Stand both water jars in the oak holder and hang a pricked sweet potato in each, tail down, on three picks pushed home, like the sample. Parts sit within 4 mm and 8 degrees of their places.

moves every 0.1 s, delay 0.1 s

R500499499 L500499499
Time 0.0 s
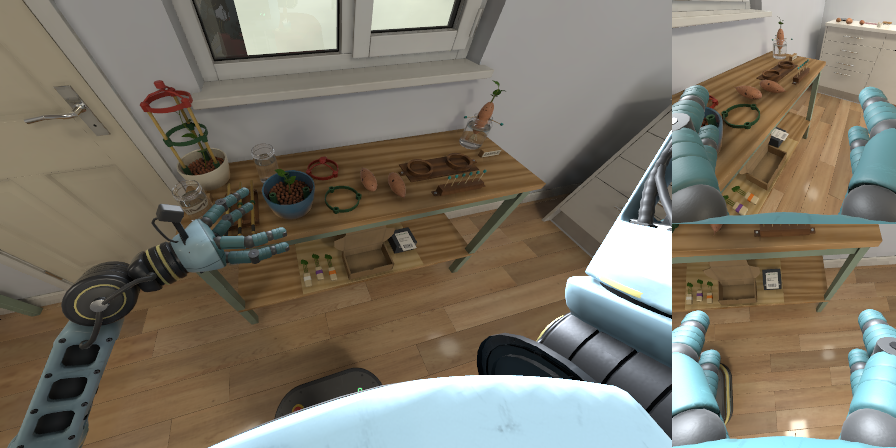C551 R630561297491574567598496518112t519434631i519566631m481566631r481434631e570498292 L467578316576510565565495425112t519566631i519434631m481434631r481566631e404610216

R500498499 L500498499
R500494499e500494500 L500494499e500494500
R499488498e500488500 L500488498e500488499
R499481498e500480500 L500481498e500480499
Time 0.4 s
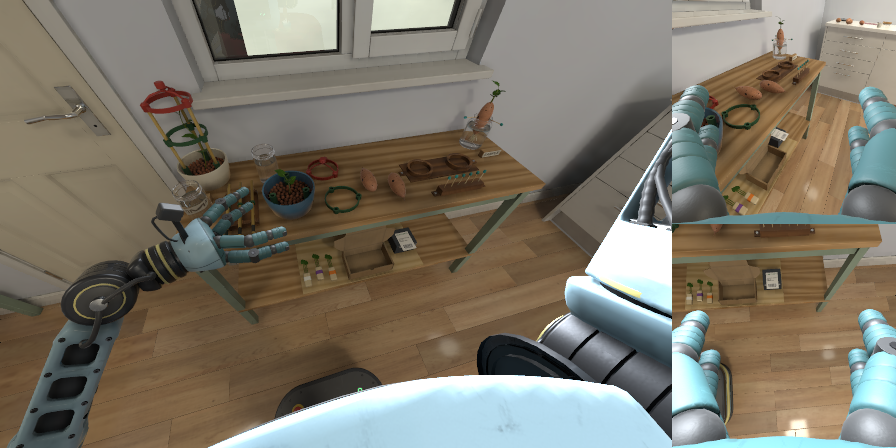C551 R630561297491574567598497518112t519434631i519566631m481566631r481434631e570498292 L467578316576510565565495425112t519566631i519434631m481434631r481566631e404610216

R499475498e500476500 L499475498e500476500
R500469499e499473500 L499469499e499473503
R500467499e498473500 L499467499e499473504
R500469499e499473500 L500469499e499473503
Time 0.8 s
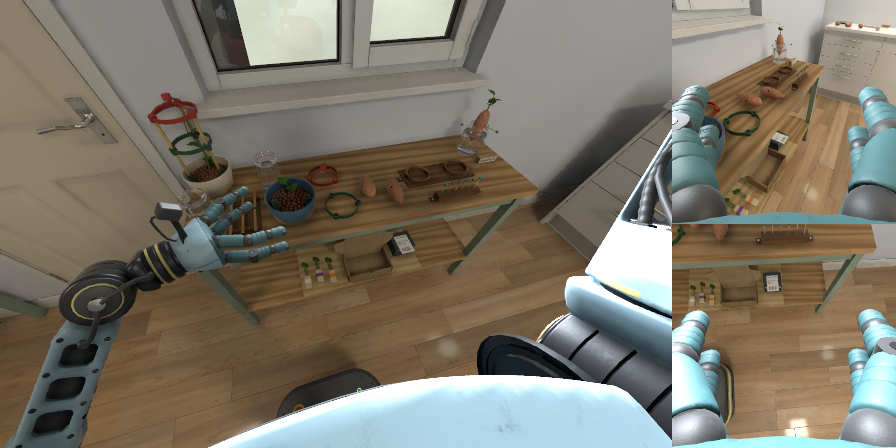C551 R630560297491574567598497518112t519434631i519566631m481566631r481434631e569498292 L466577316576510565565495424112t519566631i519434631m481434631r481566631e404609217

R500472498e500473500 L500472499e500474501
R500473498e500473500 L500473499e500474499
R500473498e500473500 L500473498e500474499
R500473499e500474500 L500473498e500474500
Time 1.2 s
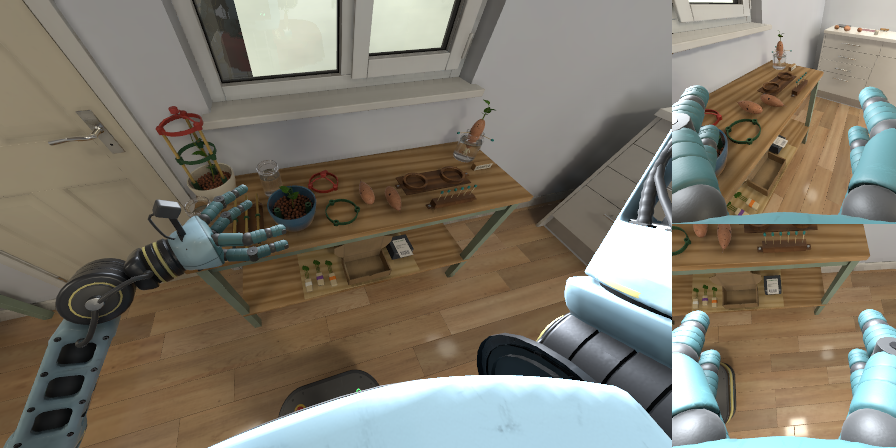C551 R630560297491574567598497518112t519434631i519566631m481566631r481434631e569499292 L467576316576510565565495425112t519566631i519434631m481434631r481566631e404611217

R499474499e500474500 L500475499e500474499
R499474499e500474500 L500474499e500474500
R499474499e500474500 L500474499e500474500
R500474498e500474500 L499474498e500474500
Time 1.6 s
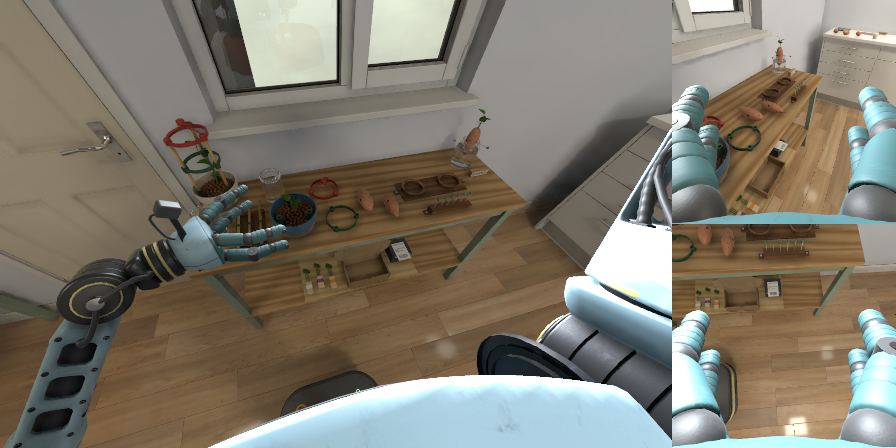C551 R630560297491574567598497518112t519434631i519566631m481566631r481434631e569498292 L467576316576510565565495425112t519566631i519434631m481434631r481566631e404609217

R500474498e501475500 L499475498e500474499
R500474498e500474500 L499474498e500474499
R500474499e500474500 L500474499e500474500
R500474499e500474500 L500473499e500474501
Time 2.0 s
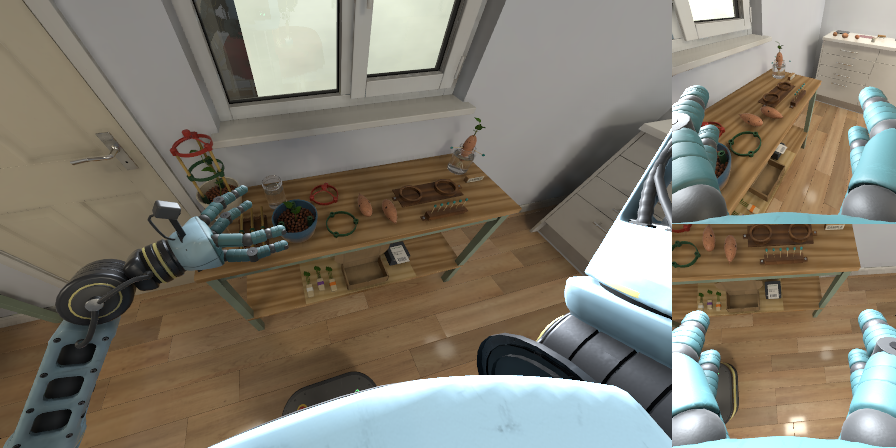C551 R630560297491574567598497518112t519434631i519566631m481566631r481434631e569498292 L466577315576510565565495424112t519566631i519434631m481434631r481566631e404609217

R500474499e500474500 L500474499e500474500
R499476498e501474500 L500476499e501475498
R499481498e502476501 L500481498e502476496
R499488498e502483501 L500488498e502484496
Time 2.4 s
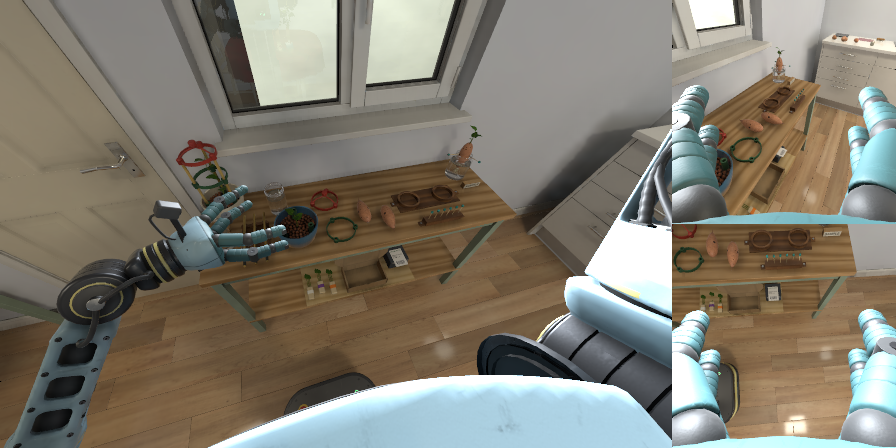C551 R630560297491574567598497518112t519434631i519566631m481566631r481434631e569499292 L467577316575510565565495425112t519566631i519434631m481434631r481566631e404610217

hold
hold
hold
hold
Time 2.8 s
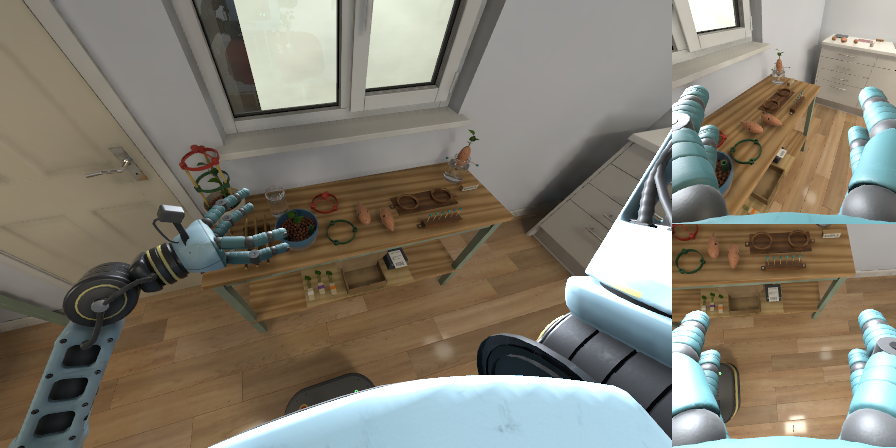C551 R630562297491574567598497518112t519434631i519566631m481566631r481434631e570498292 L467578315576510565565495425112t519566631i519434631m481434631r481566631e404610216

B505503500
B513507499
B524513499
L495501503 B534519498
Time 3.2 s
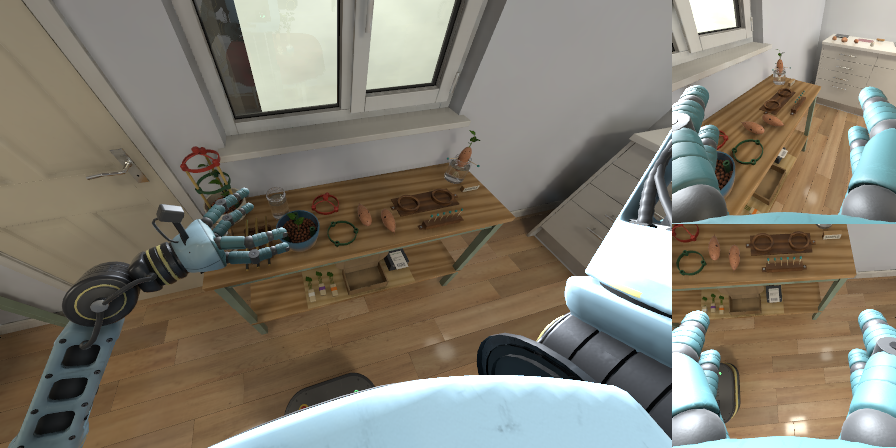C551 R630562298490573567598497518112t519434631i519566631m481566631r481434631e569498293 L466578316575510565565496425112t519566631i519434631m481434631r481566631e404610216

B542524498
B549528498
B554531498
B557532497
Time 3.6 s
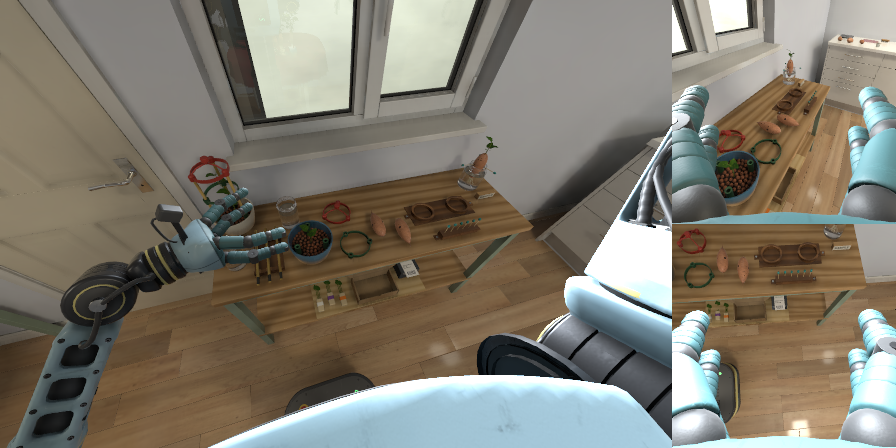C551 R630562297491574567598497518112t519434631i519566631m481566631r481434631e569498292 L466578316575510565565495425112t519566631i519434631m481434631r481566631e404610216

B558533497
B558532497
B555531497
R500499498 B550528498
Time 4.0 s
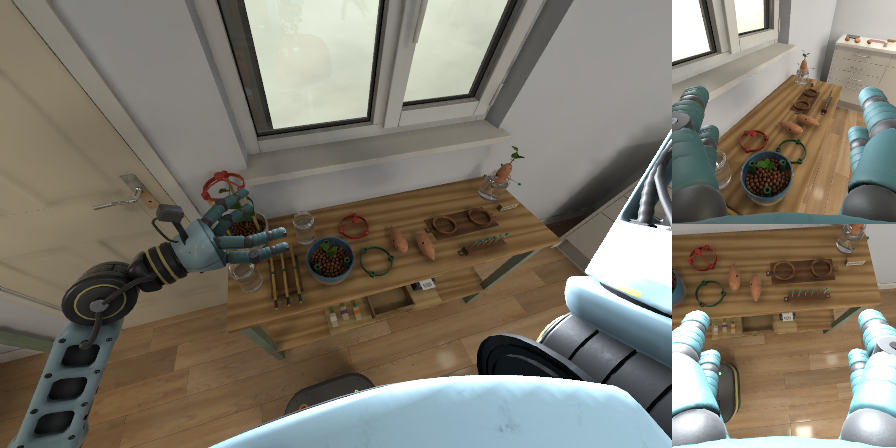C551 R630561297491574567598496518112t519434631i519566631m481566631r481434631e570498292 L467578315576510565565495425112t519566631i519434631m481434631r481566631e405610216

B544525498
B536520498
B527515499
B516509500
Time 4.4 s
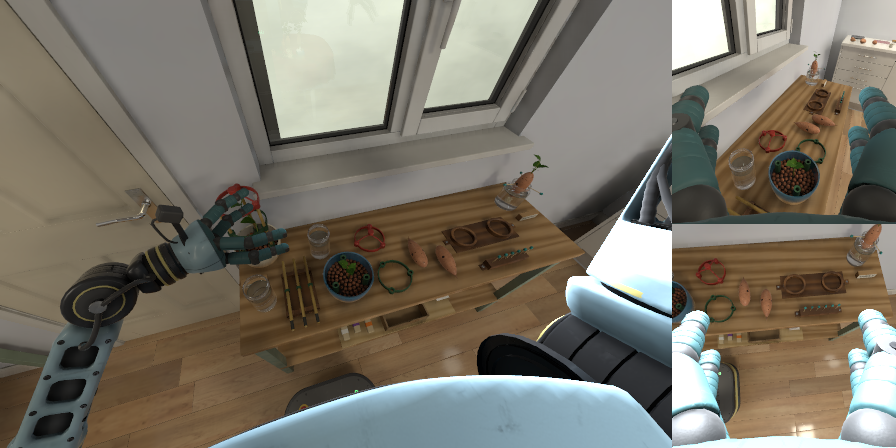C551 R630561296491574567598496518112t519434631i519566631m481566631r481434631e573498290 L467578315576510565565495424112t519566631i519434631m481434631r481566631e407609213

hold
hold
B500500500
Le495497502
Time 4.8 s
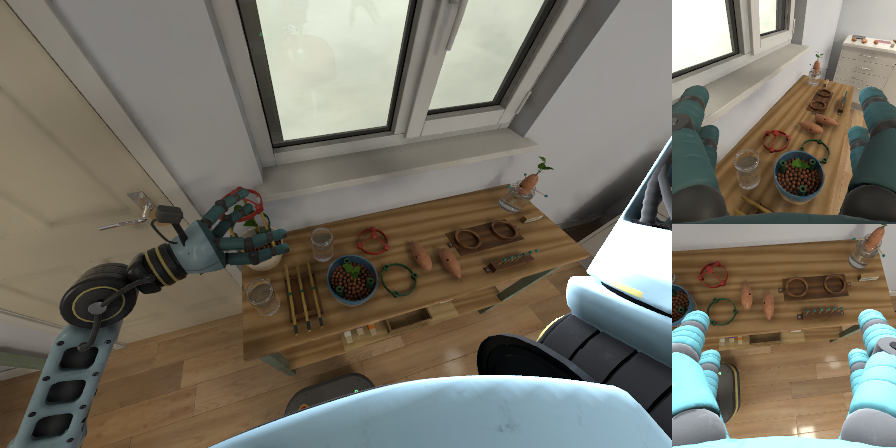C551 R630562297491573567598497517112t519434631i519566631m481566631r481434631e570498292 L467578315576510565565495424112t519566631i519434631m481434631r481566631e404610216

Le487491501
Le480485500
Re502506507 Le481485499
Re505517520
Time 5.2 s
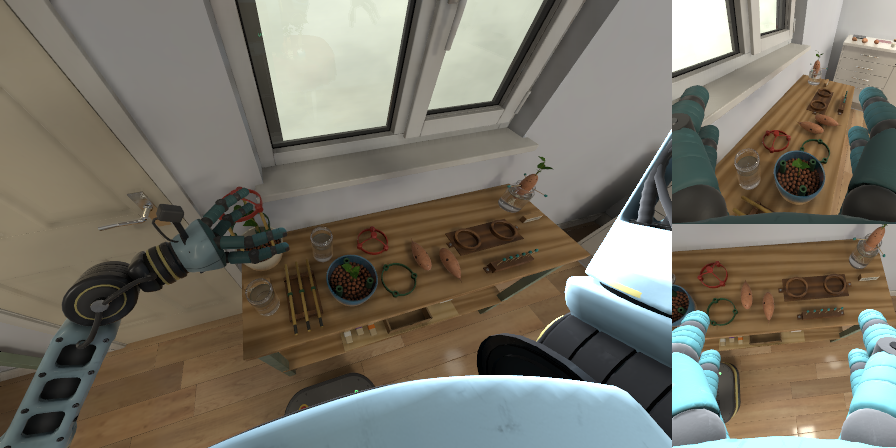C551 R630561297491574567598497518112t519434631i519566631m481566631r481434631e570498292 L467578315576510565565495425112t519566631i519434631m481434631r481566631e400606215

Re509529530
Re511536534
Re513540532
R500498504498504498500t500512500i500488500m500488500r500512500e502537529 L501500498498501495500t500488500i500512500m500512500r500488500e498498497
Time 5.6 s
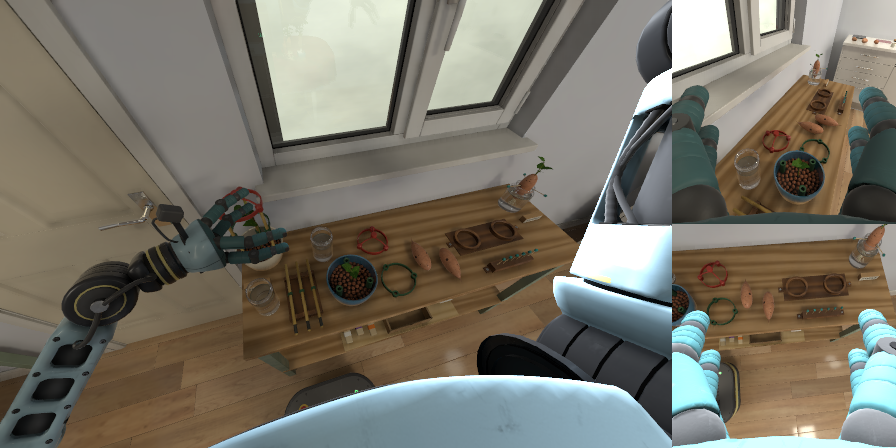C551 R630562297491574567598497517112t519434631i519566631m481566631r481434631e573510303 L466578315575510565565495425112t519566631i519434631m481434631r481566631e398605216

R500494510493510494500t500507502i500489503m500489503r500511503e481531527 L504502493493501488500t500492503i500512504m500512504r500488504
R498492522487517489500t500502500i500497500m500497500r500503500 L505503488487502478500t500498500i500503500m500503500r500497500
R493494537482522482500t500502499i500498499m500498499r500502499 L505504486482502470500t500498499i500502499m500502499r500498499
R486502551482522477500t500501498i500500498m500500498r500500498 L502504487479501465500t500500498i500499498m500499498r500501498
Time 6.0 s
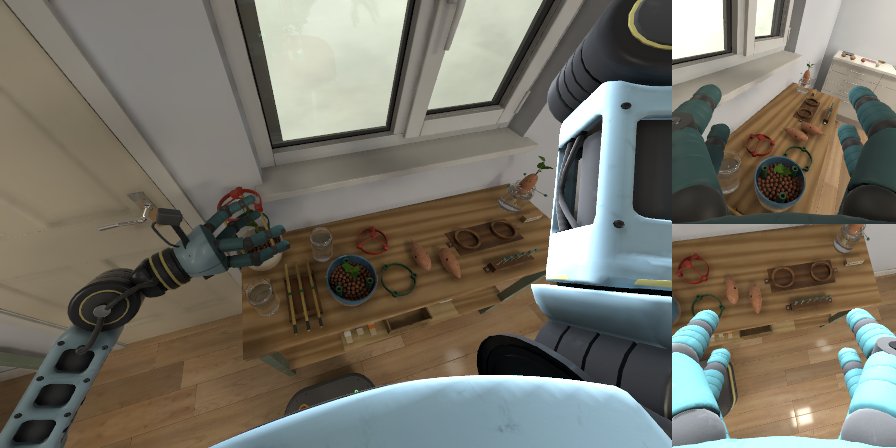C551 R630560302505581559599490505101t519440632i519558633m481558633r481442633e567518311 L468579313578504563562477425101t519559632i519442633m481442633r481558633e398605213

R480513561485517474500t500503499i500498499m500498499r500502499 L499505491477499464500t500498499i500501499m500501499r500499499
R476524563490510475500t500502500i500498500m500498500r500502500 L495506494476497464500t500496499i500503499m500503499r500497499
R473530561495502478500t500514502i500480502m500480502r500520502e430584487 L492506497476495464500t500490502i500514502m500514502r500486502
R470533557499496482500t500502500i500498500m500498500r500502500e449590479 L489508500475493464500t500478501i500534500m500534500r500466500
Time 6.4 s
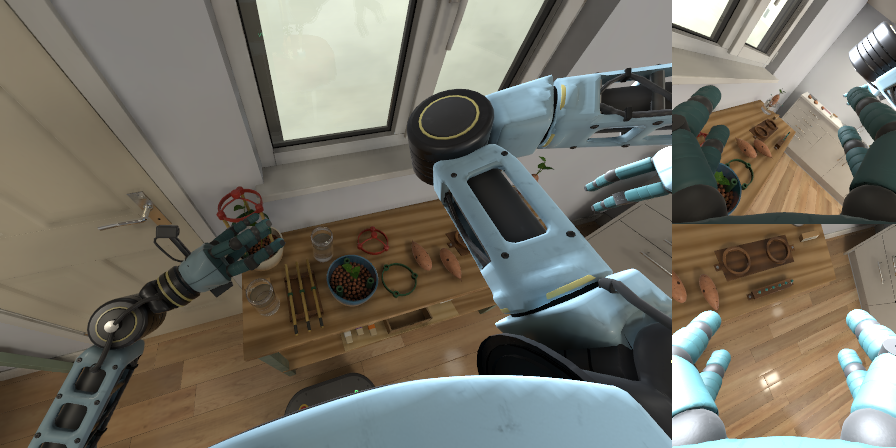C551 R624566325543581539590457491090t519447632i519553632m481553632r481447632e531548315 L468581310573487567540430441091t519554631i519446632m481446632r481554632e409609202

R466533555502492486500t500509501i500486501m500486501r500513501e468591473 L485511504475491465500t500495501i500507501m500507501r500493501
R461532554504488491500t500495499i500507498m500507498r500493498e481585468 L481515508475490465500t500507498i500491498m500491498r500509498
R459529551505486494500e492573467 L477518511475488466500
R468520536504489497500e498549475 L480516509479489472500t500507499
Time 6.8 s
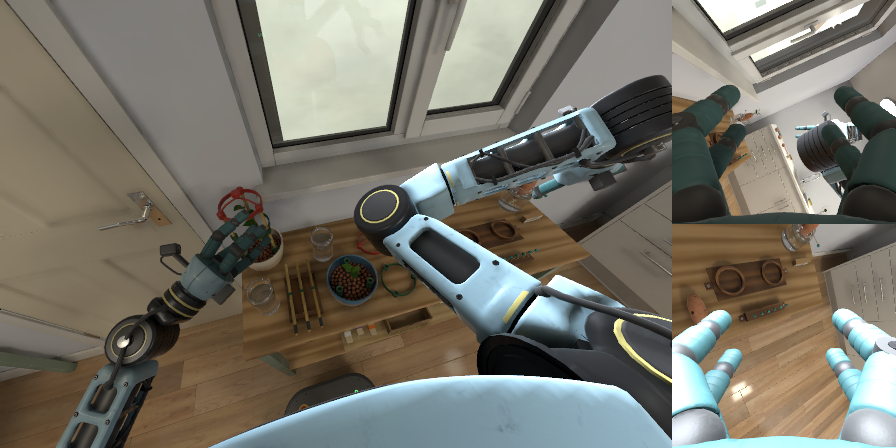C551 R611577345549574547584445499085t519448632i519550632m481550632r481450632e522578306 L461585314558481579509405470084t519552631i519451632m481451632r481549632e414610196

R483510518503493499500e501525487 L487510505
Ri500502500m500502500
L499501499499499499500
R501499499 L501500499
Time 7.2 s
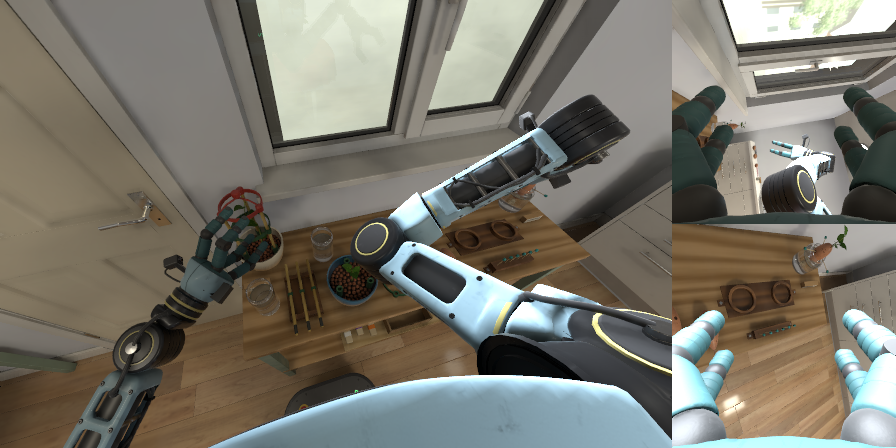C551 R607580349547572551583444502091t519446631i519554631m481554631r481447631e522584302 L457588315550482585497402481091t519554631i519447631m481447631r481553631e413609194

hold
R500499499
hold
hold
R501499497 L501499498
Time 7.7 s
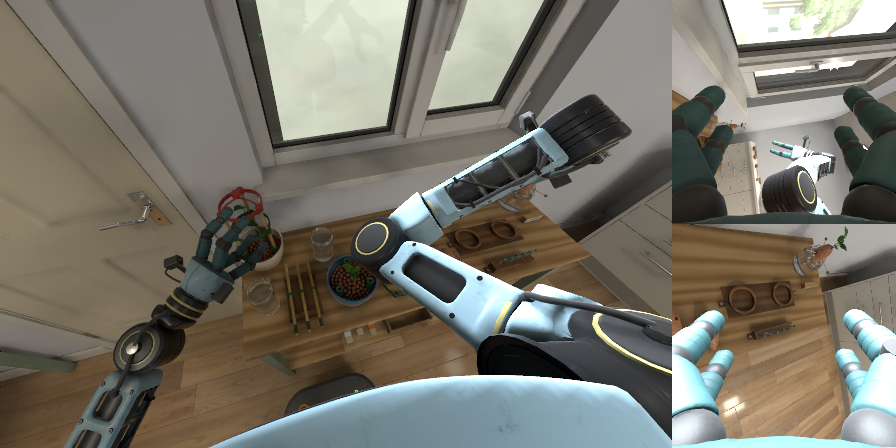C551 R606579349547572551583444502092t519446631i519554631m481554631r481447631e522584302 L457588315550482585497402481091t519554631i519447631m481447631r481553631e413609194

hold
R501499498 L501499498
hold
R500499499
hold
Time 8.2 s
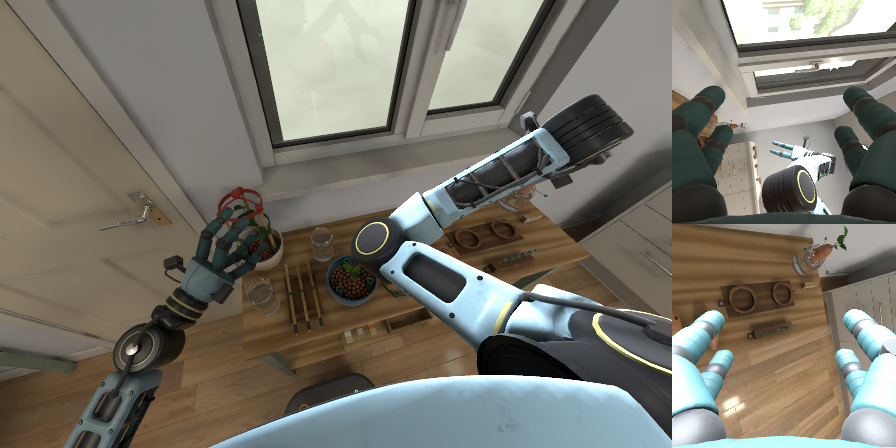C551 R606579349547572551583444502092t519446631i519554631m481554631r481447631e522584303 L457588315550482585497402481091t519554631i519447631m481447631r481553631e413609194

R500499499
R500495503502500500500e503502501
R498483514508499499500e509508501
R492467529517497497500e518516500
R479452546525493497500e528525499
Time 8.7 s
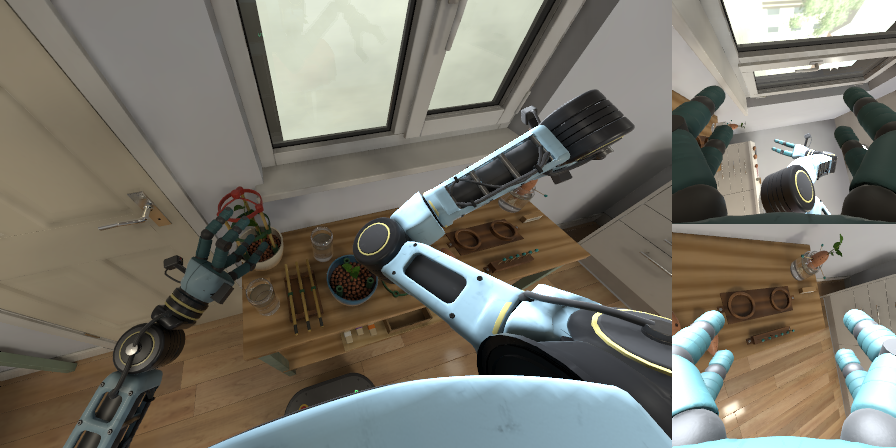C551 R606576352547569555583444500092t519446631i519554631m481554631r481447631e523585303 L457588315550482585497402481091t519554631i519447631m481447631r481553631e413609194

R456445559530485498500e538533495
R423451566529475501500e548539490
R387475564521465505500e555542483
R356516549508458510500e561542476
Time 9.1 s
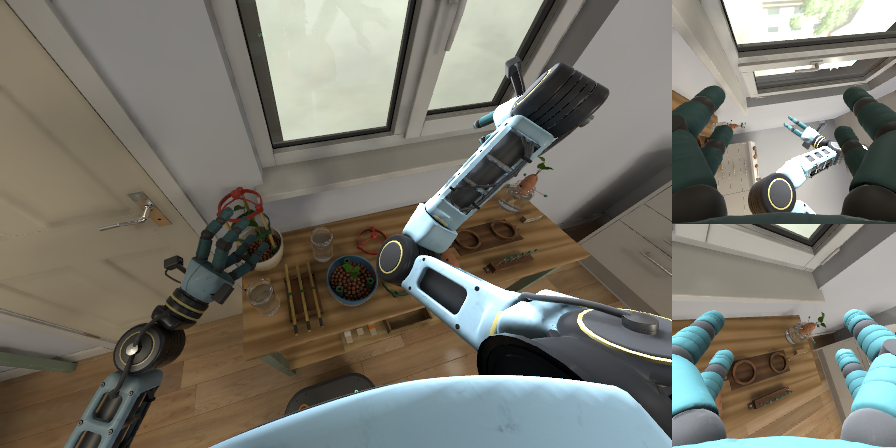C551 R583557376531544584583444499092t519446631i519554631m481554631r481447631e539598301 L457588315550482585497402481091t519554631i519447631m481447631r481553631e413609194

R340565524490455514500e563538471
R345610489473457516500e563532467
R368638455459463515500e560523466
R401644429452472512500e554516467
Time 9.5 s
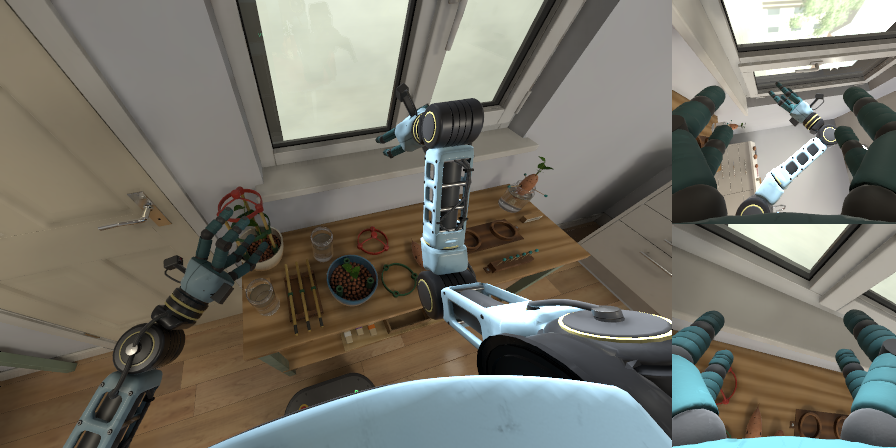C551 R535580380488558580581459542092t519446631i519554631m481554631r481446631e555607293 L457588315550482585497402481091t519554631i519447631m481447631r481553631e413609194

R435628419453481508500e544509472
R463597426461489504500e532504479
R483560449474494502500e520501488
R493528473
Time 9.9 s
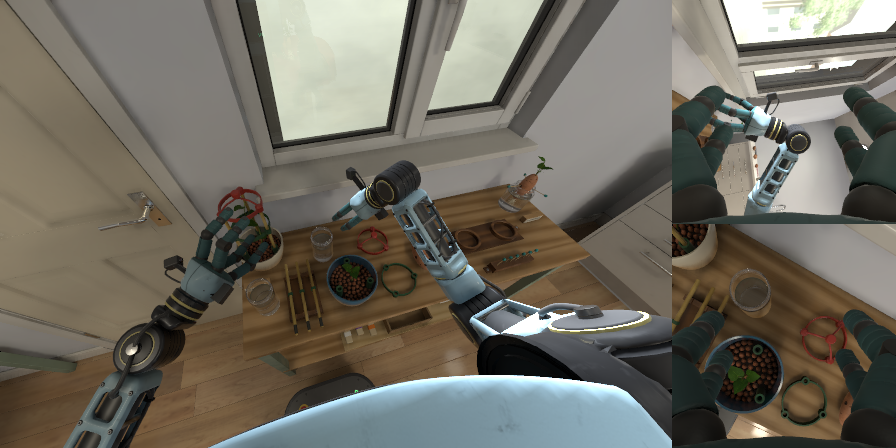C551 R511624353469588536571496570092t519446631i519554631m481554631r481446631e572612282 L457588315550482585497402481091t519554631i519447631m481447631r481553631e413609194

hold
R500502497498499500500
hold
hold
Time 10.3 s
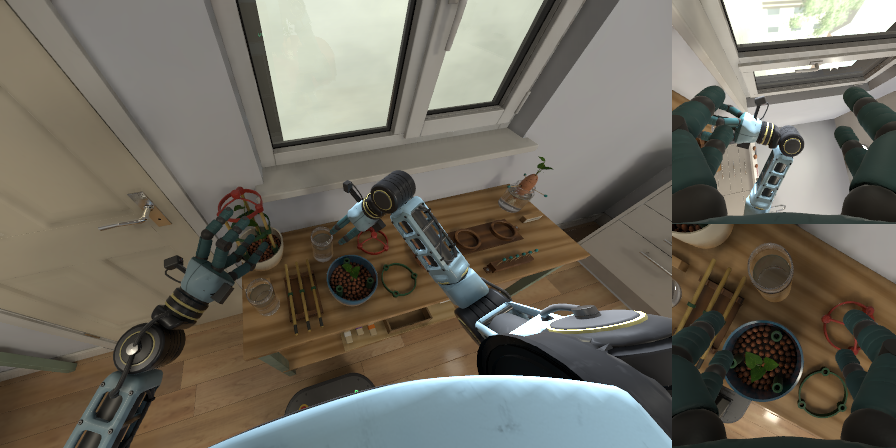C551 R511627351468589532570500571092t519446631i519554631m481554631r481446631e573612282 L457588315550482585497402481091t519554631i519447631m481447631r481553631e413609194

R493507501500502500500 L498501502498497493500
R483515504500506500500 L494503505495494484500
R470527508500512500500 L489509510490490475500
R461535511500517500500 L485515513486488469500
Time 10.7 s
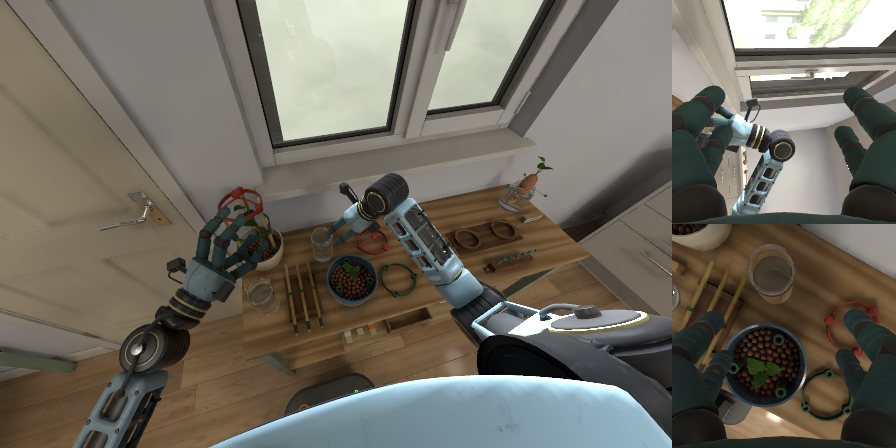C551 R506632352470590533574500567092t519446631i519554631m481554631r481446631e569613282 L455589317542480589483403486091t519554631i519447631m481447631r481553631e417610194

R461541513500518500500 L483523514482486466500
R466542514501515501500 L482530513480484466500
R477537513501510501500 L482539511477484468500
R487529511 L483545509475483469500e488499513
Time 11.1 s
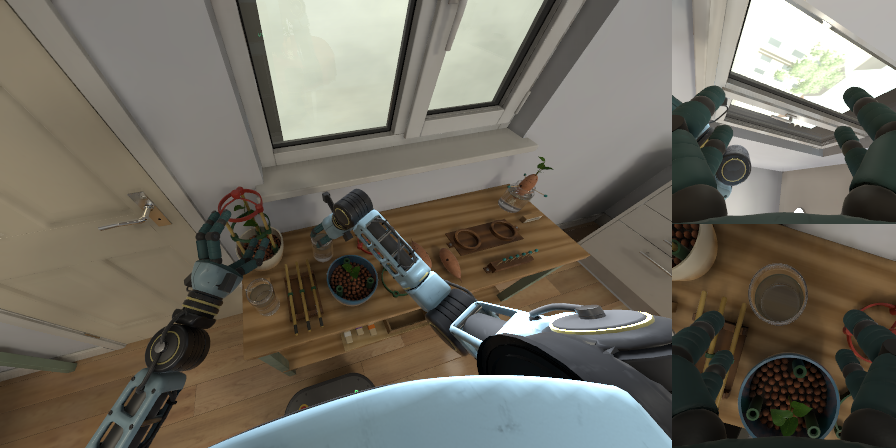C551 R495646357477590537585500552092t519446631i519554631m481554631r481446631e558614282 L449599322518489598446416500091t519554631i519447631m481447631r481553631e412609197

R495517506 L485550507473483471500
L488553504472483472500
L490554501470484474500
L491555497469484474500
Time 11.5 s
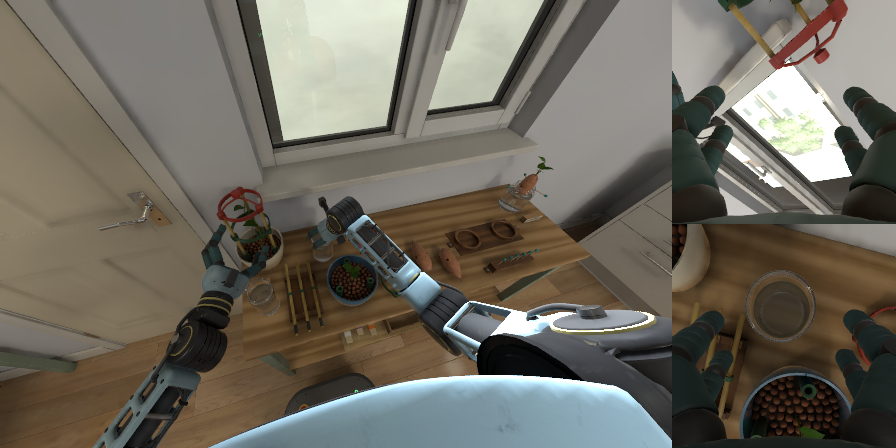C551 R493650359477590538586501551092t519446631i519554631m481554631r481446631e556614282 L443617325499518598419442510091t519554631i519447631m481447631r481553631e411610201

L493554493468484476500
L495551490467484477500
L498547486465485479500
L501542482464486480500
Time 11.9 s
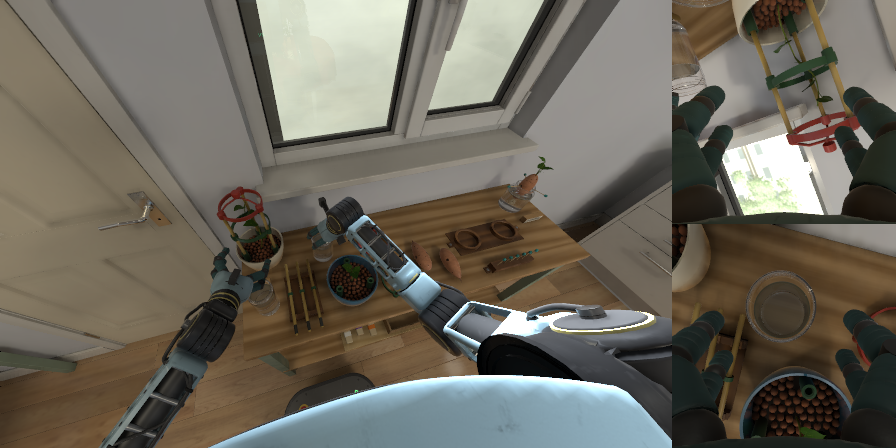C551 R493650359477589538586501551092t519446631i519554631m481554631r481446631e556615282 L440636322492555583405471510091t519554631i519447631m481447631r481553631e412613207

L504535477463487481500
L506528474464489483500
L507518474468492487500
L506511478474494491500
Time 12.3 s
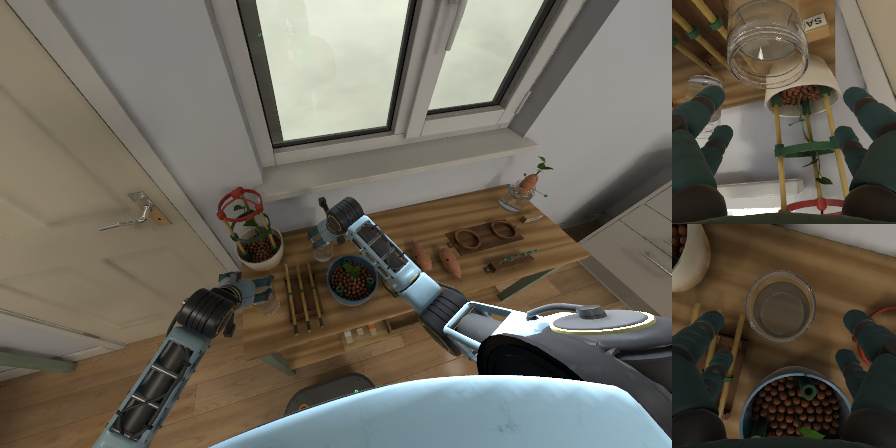C551 R493650359477589538586501551092t519446631i519554631m481554631r481446631e556615282 L442648313497585552400495503091t519554631i519447631m481447631r481553631e415615214

L504504485484497495500
hold
hold
L500499499499500500500
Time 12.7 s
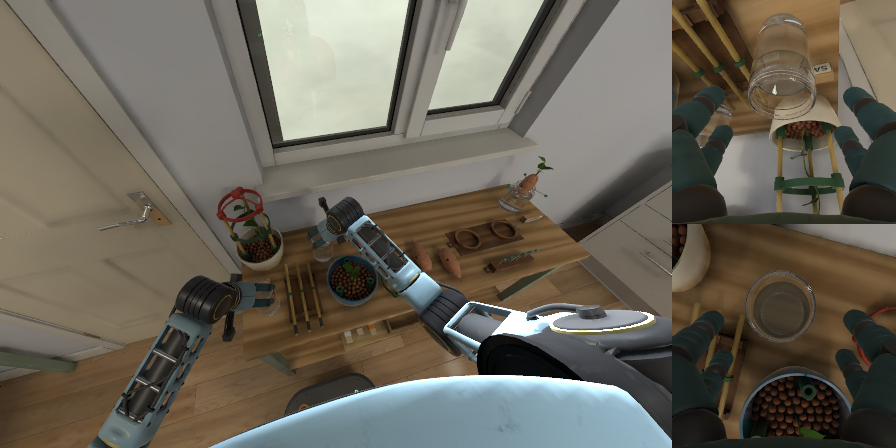C551 R493650359477589538586501551092t519446631i519554631m481554631r481446631e556615282 L443650309500592540400500501091t519554631i519447631m481447631r481553631e416616217

hold
hold
hold
hold
R498506501 L501507501
